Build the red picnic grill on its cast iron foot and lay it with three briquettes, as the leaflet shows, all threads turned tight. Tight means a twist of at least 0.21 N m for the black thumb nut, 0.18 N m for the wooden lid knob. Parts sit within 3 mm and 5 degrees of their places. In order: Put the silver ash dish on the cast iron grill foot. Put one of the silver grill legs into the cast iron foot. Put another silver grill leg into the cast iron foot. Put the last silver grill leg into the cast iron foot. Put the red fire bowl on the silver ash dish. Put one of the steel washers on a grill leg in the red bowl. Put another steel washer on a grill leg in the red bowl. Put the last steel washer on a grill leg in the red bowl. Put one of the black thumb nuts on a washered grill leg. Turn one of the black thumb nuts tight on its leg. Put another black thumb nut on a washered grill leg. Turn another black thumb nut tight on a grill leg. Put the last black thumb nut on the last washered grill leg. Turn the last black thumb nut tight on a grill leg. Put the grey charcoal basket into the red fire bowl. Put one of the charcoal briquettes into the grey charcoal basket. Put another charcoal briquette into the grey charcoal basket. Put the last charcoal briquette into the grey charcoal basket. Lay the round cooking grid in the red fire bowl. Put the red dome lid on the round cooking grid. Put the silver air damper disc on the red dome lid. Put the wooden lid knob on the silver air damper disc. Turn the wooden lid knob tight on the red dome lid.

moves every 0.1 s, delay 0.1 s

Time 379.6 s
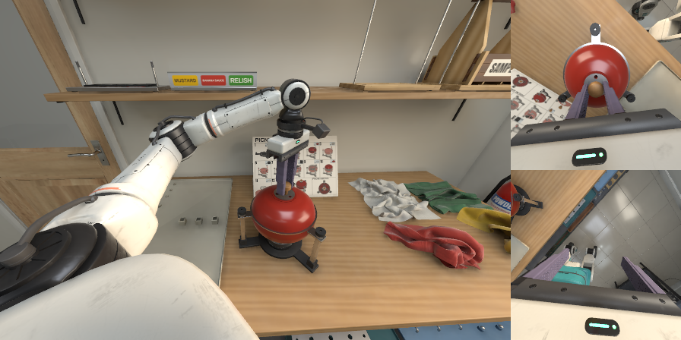C530 R574535241500600500565500424128e584484168 L519577356501600501433502426034e447536348 E550530

L500506501499508501500
L500506501500511501500
L500506501500512500500
L500506501500510500500
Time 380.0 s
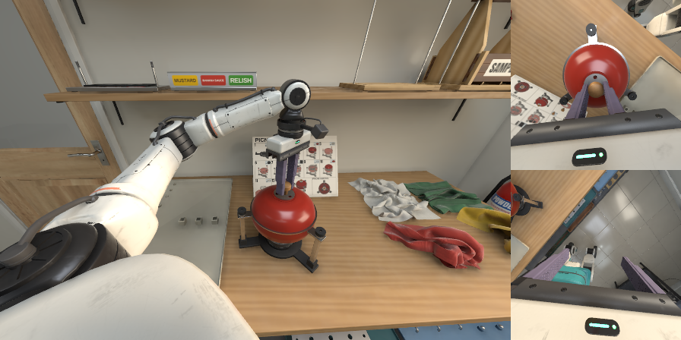C530 R574535241500600500565500424128e584484168 L519578356501600501425501434035e448536348 E550530

L500506501
hold
hold
L500503501
L500501501500502501500e501497500
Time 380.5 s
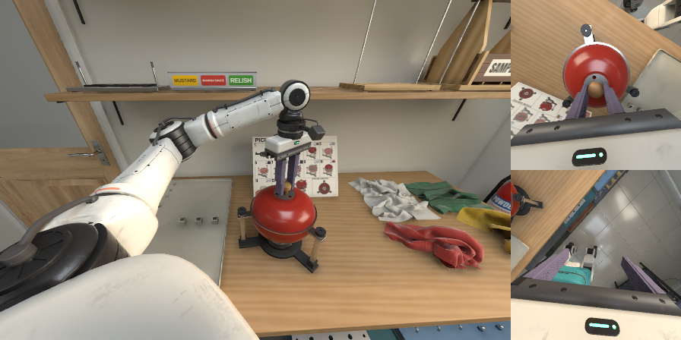C530 R574535241500600500565500424128e584484168 L519578356501600501421501438034e448536348 E550530

L501500500500505501500e498493499
L501500500500507500500
L501500500500505500500
hold
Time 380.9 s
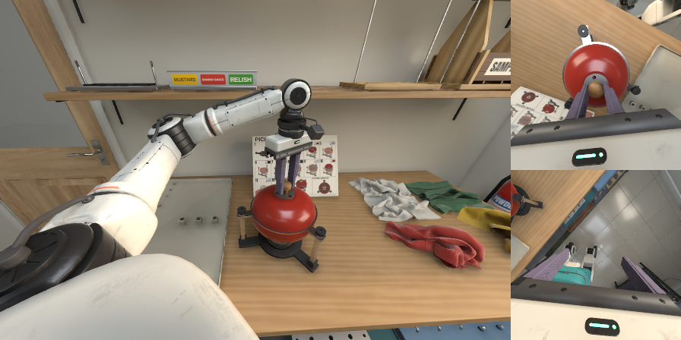C530 R574534241500600500565500424128e584484168 L519577356501600501417501444034e447534347 E550530

hold
hold
L500500500500501500510
hold
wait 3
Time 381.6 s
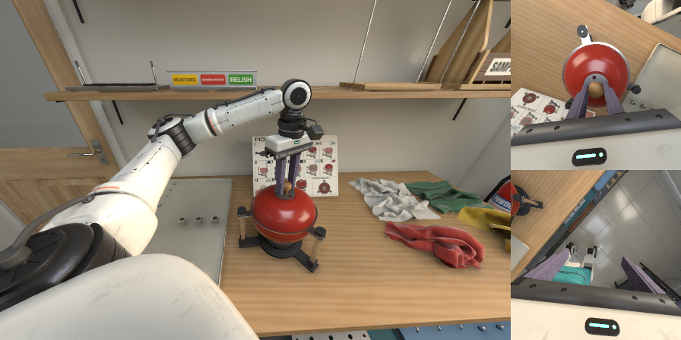C530 R574534241500600500565500424128e584484168 L519577356501600501417501445044e447534347 E550530

hold
L500495500
L500486500e501490499
L498479496500494500516e499484498
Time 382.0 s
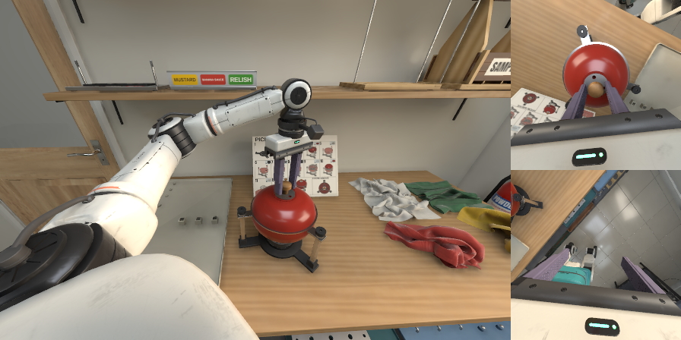C530 R574534241500600500565500424128e584484168 L519576356501600501417501445044e448532347 E550530

L493477490500483500500e495482497
L485481482500474500500e485481495
L478487473499470500500e478488495
L473492466499468500500e475496495
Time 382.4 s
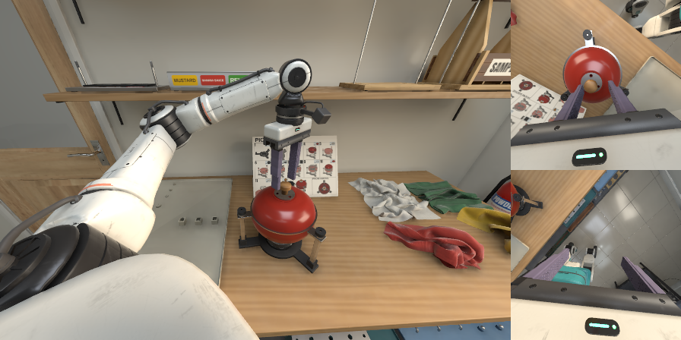C530 R574535241500600500565500424128e584484168 L514567350501600501436502423060e442525345 E550530

L472494464500467500500
L473495465499468500500
L474495466499469501500
L478495471499473501500
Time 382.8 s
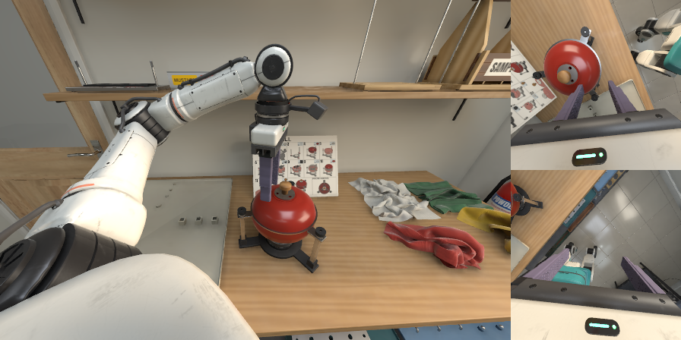C530 R574534241500600500565500424128e584484168 L502564334501600502481502402060e432525343 E550530

L484496479499480500500
L490498488499488500500
L496499495
hold
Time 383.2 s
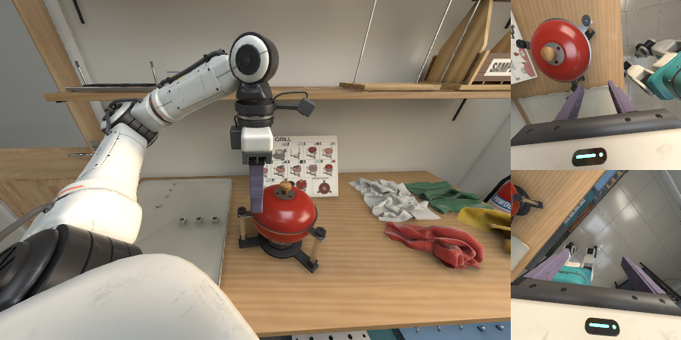C530 R574534241500600500565500424128e584484168 L496563326500600502507502400060e429525342 E550530

L500500500
hold
hold
hold
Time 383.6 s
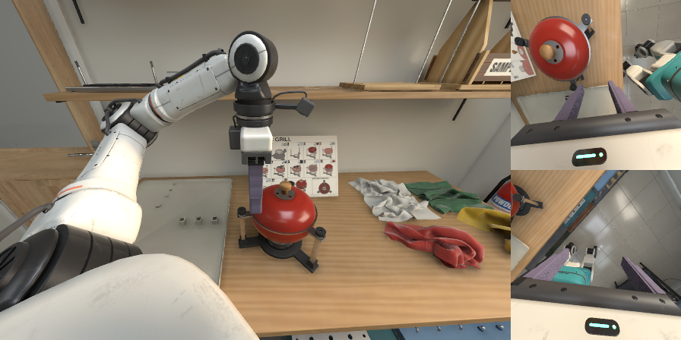C530 R574534241500600500565500424128e584484168 L496563326500600501506501400060e429525342 E550530

hold
hold
hold
hold
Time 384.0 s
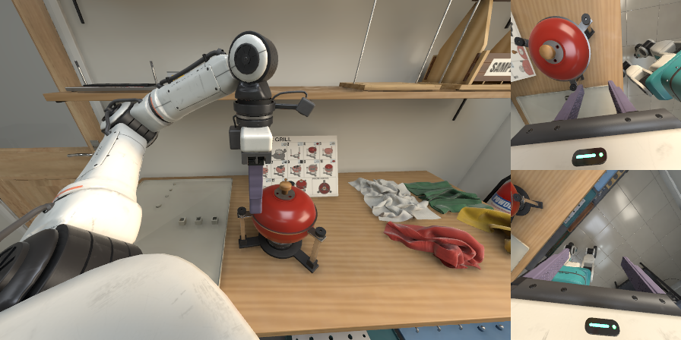C530 R574534241500600500565500424128e584484168 L496563326500600501506501400060e429525342 E550530

hold
hold
hold
hold
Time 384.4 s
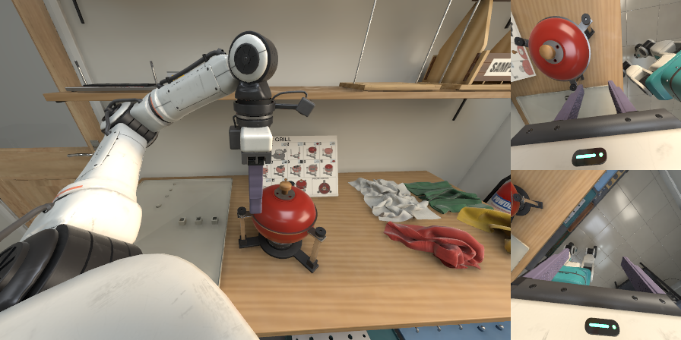C530 R574534241500600500565500424128e584484168 L496563326500600501506501400060e429525342 E550530

done
